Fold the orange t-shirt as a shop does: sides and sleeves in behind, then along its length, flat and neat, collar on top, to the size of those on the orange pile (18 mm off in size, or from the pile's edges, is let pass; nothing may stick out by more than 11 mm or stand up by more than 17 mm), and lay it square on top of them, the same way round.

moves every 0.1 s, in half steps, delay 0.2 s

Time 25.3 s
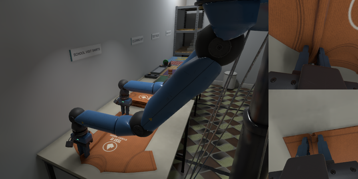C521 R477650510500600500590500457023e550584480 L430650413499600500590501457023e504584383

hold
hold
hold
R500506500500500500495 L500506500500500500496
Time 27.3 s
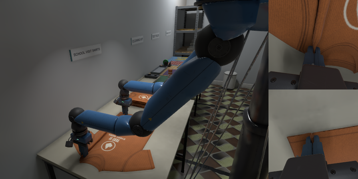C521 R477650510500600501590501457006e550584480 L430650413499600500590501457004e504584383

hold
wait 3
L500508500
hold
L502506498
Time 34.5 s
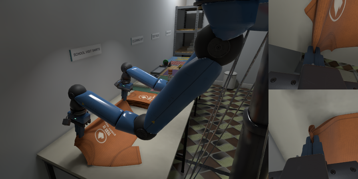C521 R476619511485599506589516458005e554587479 L429619414486599507589516458004e508587381

R500466502506500510500 L500466500506500510500
R500472502504500510500 L500472500504500508500
R500478502504502508500 L500476500502500508500
R498484500 L500484500502500506500
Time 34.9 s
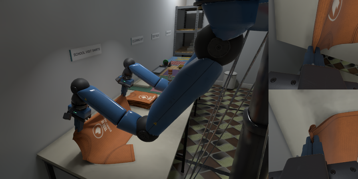C521 R475611511477597511587526459005e556588478 L429611414477597511587525458004e509588380

R500490500502500502500 L498490500502500504500
hold
R500498500500500502500 L500498500
hold
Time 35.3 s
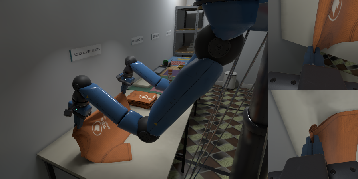C521 R475607511473595513586530459005e556588477 L429607414473595513586530459004e510589380

hold
hold
hold
hold
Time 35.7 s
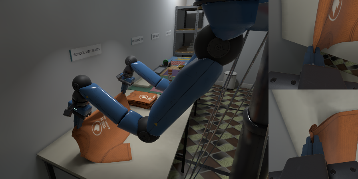C521 R475607511472595513586531459005e557589477 L428607414473595513586530459004e510589380

hold
hold
hold
hold
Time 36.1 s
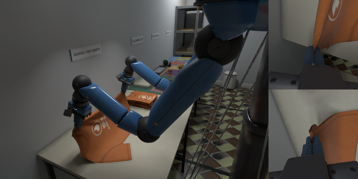C521 R475607511472595513586531459005e557589477 L428607414473595513586530459004e510589380

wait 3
R500496500 L500496500502500502500
R498492502502500502500 L498492500
R496486502502500504500 L496486502502500504500
R496482502504500506500 L494480502502500506500
R494476504504500508500 L492476504504500508500
R492470506504500510500 L490472504504500510500
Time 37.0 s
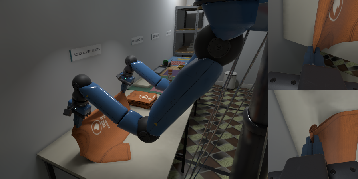C521 R474605512470594514585533459005e556588477 L428605414471595514585533459004e510588380

R488464506506500510500 L490466506506500512500
R488462506506500512500 L488460506506500512500
R486458506506500514500 L486458506506500514500
R486456508506500514500 L486456506506500514500
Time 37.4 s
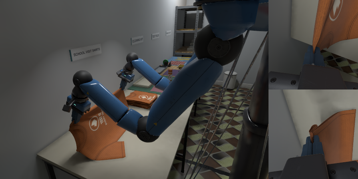C521 R472599513465592517583539460005e556588478 L426599415465592517583539460004e509588380

R486452508508500514500 L486452508508500514500
R484452508508500516500 L484450508508500516500
R484450508508500516500 L482450508508500516500
R484448508508500516500 L482450508508500516500
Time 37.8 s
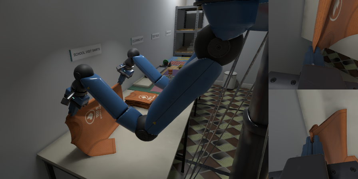C521 R469589514455587521578550462005e554587478 L423590417456587521579549463004e508587381

R484448508508500516500 L484448508508500518500
R484448508508500516500 L484448508508500518500
R484450508508500516500 L484448508508500516500
R484450508508500516500 L484450508508500516500
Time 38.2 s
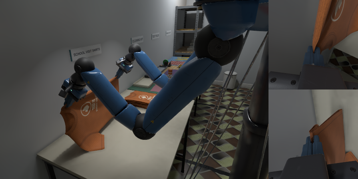C521 R465577516444578526571562466005e552585479 L418577419444578527571562466004e506586382

R484452508508500516500 L484452506508500516500
R486454508508500514500 L484454506508500514500
R488458508506500514500 L486458506506500514500
R488460508506500514500 L488460506506500514500
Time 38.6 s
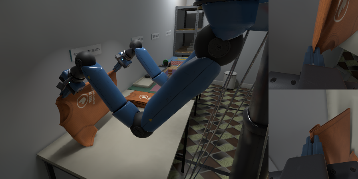C521 R461566518435569531563572470005e550584480 L415567421435570531563572470004e503584382

R490464506506500512500 L490464506506500512500
R490468504506500510500 L490468504504500510500
R492474504504502508500 L492474504504500508500
R494478504504502506500 L494478502504500506500
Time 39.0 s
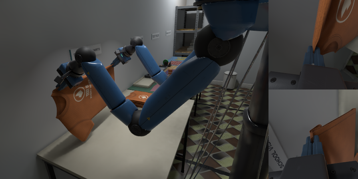C521 R459559519429562533556578473005e549583480 L412559422430563534557578473004e502583383

R496484502502500504500 L496484502502498506500
R498490500 L496490502502498504500
R500496502500500502500
hold
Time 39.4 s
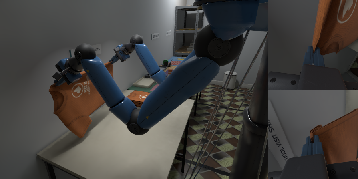C521 R457554520426558535552581475005e547582481 L411554423426558535552581475004e501582383

hold
hold
hold
hold
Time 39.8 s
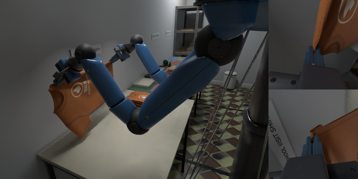C521 R457554520426558535552582475005e548582481 L410554423426558535552582476004e501582383

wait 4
R502500498 L502500498
R504500498 L504500498
R506502498 L506502498
R510506500 L508504498
R512508500 L512506500
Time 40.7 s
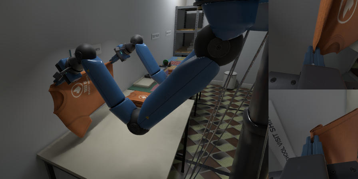C521 R458554520426558535552582475005e548582481 L411554423426558535552582476004e501582383

R516508502500500498500 L516508502500500500500
R520510504 L520510504498500498500
R522512506 L522512506
R524514510 L524514508
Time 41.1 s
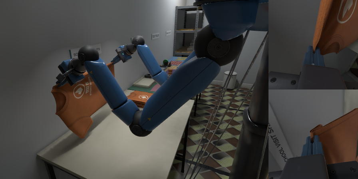C521 R461556520427558535553581475005e551584480 L414557423427559535553581475004e504584383

R528516510500500498500 L528514510
R530518508 L530516508500500498500
R530518504498500498500 L530518504
R528518498 L528520498
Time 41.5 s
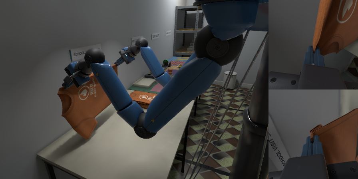C521 R466560522427559535553581474005e554586481 L419560425427559535553581475004e508586383

R526518492 L524520492498500498500
R524522488500500498500 L524522488
R524522488 L526522486
R526522488500500498500 L526522486500500498500
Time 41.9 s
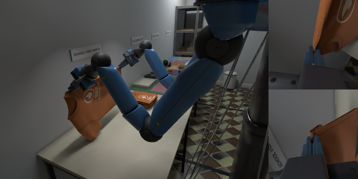C521 R472564521428560534554580474005e560590479 L425564424428561534555580474004e513590382

R528522488498500498500 L528522486
R528524486498500498500 L528524486498500498500
R528526486 L528526486
R528526486500500498500 L528526486500500498500
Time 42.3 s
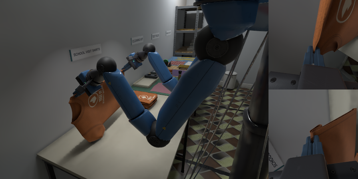C521 R478569519429561533555579473005e566593477 L431570421429562534556579474004e519593379

R530526486500500496500 L528524486500500498500
R530526486 L528524486498500498500
R528526486498500498500 L530526486498500498500
R528526486498500498500 L530526486
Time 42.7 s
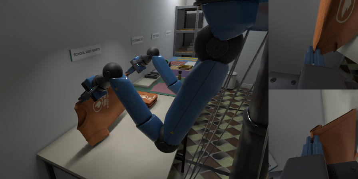C521 R484575516430563533557578473005e573597473 L437575418430563533557578473004e526597376

R528526486 L528526486500500498500
R528524486500500498500 L528526486500500496500
R528524488498500496500 L528524486
R526526488 L526524488498500498500
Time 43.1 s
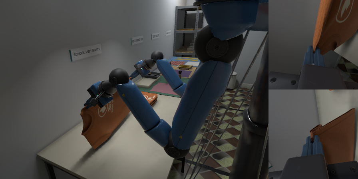C521 R490581513430564533558577472005e581599469 L443581415431564533558577473004e534599372

R526524488 L526524488
R524522488500502498500 L524524488498500498500
R524522488 L524522488
R524522488498500498500 L522520488
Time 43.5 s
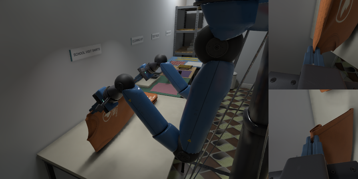C521 R496587510432566533559575471005e591601464 L450587412432566532560575472004e544601367

R522520490 L522520488500500498500
R520520490 L520520490
R518518490500500498500 L520518492
R518516492 L518516492
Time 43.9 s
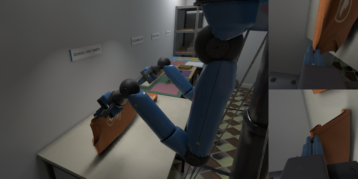C521 R501591507432567532560575471005e596602462 L454591410433567532560574471004e549602365

R516514494 L516514492498500498500
R514514494 L514512492
R512512494500500498500 L512512494
R510510494 L508510496
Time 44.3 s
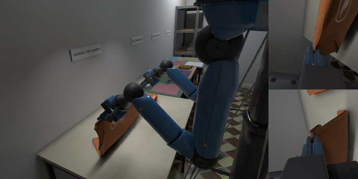C521 R505595506433567532560574471005e603602458 L458595408434568532561574471004e556602361

R508506496 L506506496
R506504498 L506506496
hold
R502502500 L502500500
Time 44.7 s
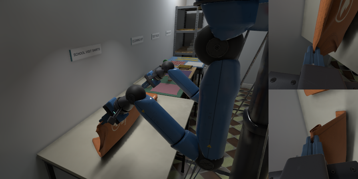C521 R506597505434568532561574471005e605602458 L460597407434568532561574471004e558602360

hold
R500500500
hold
hold
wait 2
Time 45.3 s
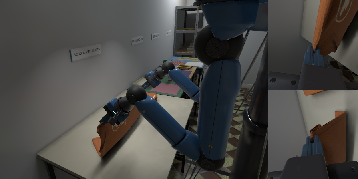C521 R507597505434568532561574471005e606602457 L460597407434568532561573471004e559602360

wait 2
R502500500 L500500498
R502502498 L502502498
R506506496 L506506498
R510508496 L510508496500500498500
R512510496498500498500 L512510494
R514514494 L514514492
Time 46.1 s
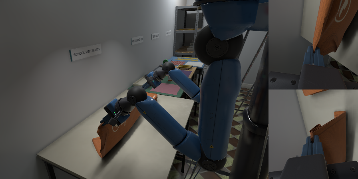C521 R507598504434568532561574471005e607602457 L461598407434568532561573471004e560602359

R516516492 L516516492
R518518490 L518518492498500498500
R520520490500500498500 L522520490
R522522490 L522522488
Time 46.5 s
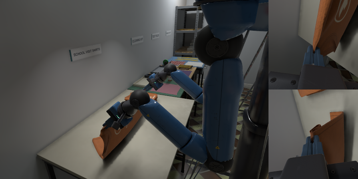C521 R511601503434569531562573470005e611601455 L464601405434569531562573471004e565601357

R524524488 L522524488
R526526488498500498500 L526526488500500498500
R526528488 L528528488
R528528486500500498500 L528528486498500498500
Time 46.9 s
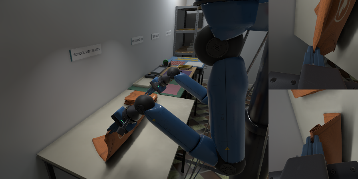C521 R516607500435570531563572470005e620599450 L470607403435570531563572470004e574599353

R528530486500500498500 L528530486498500498500
R528530486498500498500 L530530486498500498500
R530532486 L530532484
R532534484500500498500 L530532484500500496500
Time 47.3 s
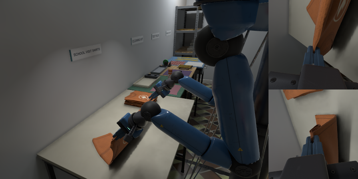C521 R522613497436571530564571469005e627597447 L475613400436571530564571469004e580597350

R532534484500500496500 L532532484
R532532486 L532534484498500498500
R532532486498500498500 L532534486498500498500
R532534484498500498500 L532532486
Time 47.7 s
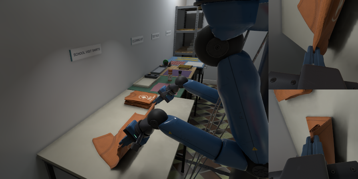C521 R529621494438572530565569469005e637592442 L483622396438572530565569469004e591592345

R532534484 L532532484498500498500
R530532486500500498500 L530532484498500496500
R530532486498500496500 L530532486
R530532486 L530532486
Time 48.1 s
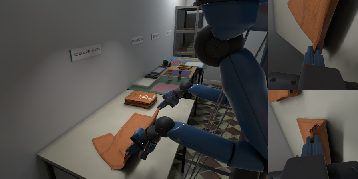C521 R536629490438573529566568468005e644588438 L490629393439574529567567468004e598588341

R528530486 L528530486498500498500
R528528486500500498500 L528528486
R528528486 L528530486500500498500
R526526488498500498500 L526528486500500498500
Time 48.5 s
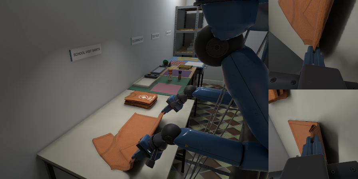C521 R543636487440575528567567468005e650584436 L496636390440575528568566468004e603583338

R524526488 L524524488498500498500
R522524490500500498500 L522522490498500498500
R520522490500500498500 L520522490
R518520490 L518520490500500498500
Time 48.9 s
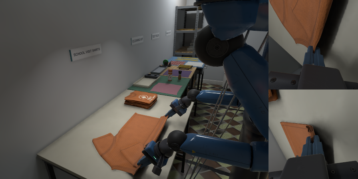C521 R548641485441576528568565467005e653580434 L502641388441576528568565467004e606580337

R516516492498500498500 L516516492500500498500
R514514494 L516514494
R512512494 L512512494500500498500
R510510496 L508510494
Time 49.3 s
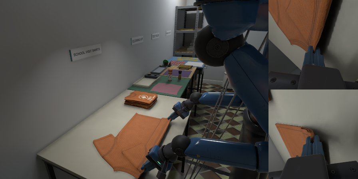C521 R551645483442576527569564467005e655579433 L505645386442576528569565467004e608579337

R506506498 L506506498
R504504498 L504504498
hold
hold
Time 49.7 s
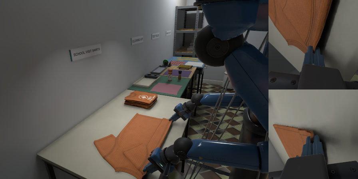C521 R553647482442576527569564467005e655578432 L507647385442577528569564467004e610578336

hold
hold
R500500500500500498515 L500500500498500500516
hold
hold
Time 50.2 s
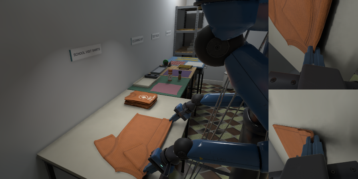C521 R553647482442577527569564467005e656578432 L507647385442577528569564467004e610578337

hold
hold
hold
R500498500 L502498500
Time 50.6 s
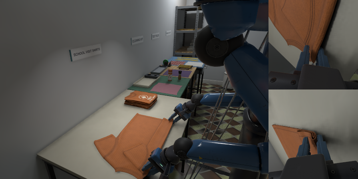C521 R553647482442577527569564467020e656578433 L507647385442577527569564467020e609578335

R502496500 L502496500
R506492498 L506492498
R510488494500500498500 L510488496500500498500
R512484492498500496500 L512484494498500494500
